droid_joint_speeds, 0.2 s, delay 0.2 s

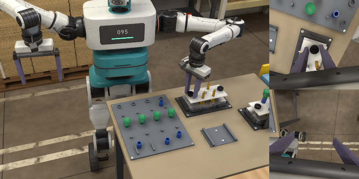R joints -11 126 30 106 -52 94 -150, 370 -348 255, 0 0 -100, 0 -100 0, 128. L joints 89 72 -81 129 -85 96 1, 341 292 76, 0 0 -100, -83 -56 0, 37. Torso joints 342. Base. Camera 1365 -159 991, -76 14 -64, 17 99 1

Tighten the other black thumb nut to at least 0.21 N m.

[0.00, 0.00, 0.00, 0.00, 0.00, 0.00, 0.00, 0.00, -0.05, -0.02, 0.06, -0.01, 0.00, 0.02, 2.05, 0.71, 0.000, 0.000, 0.000, 0.00]
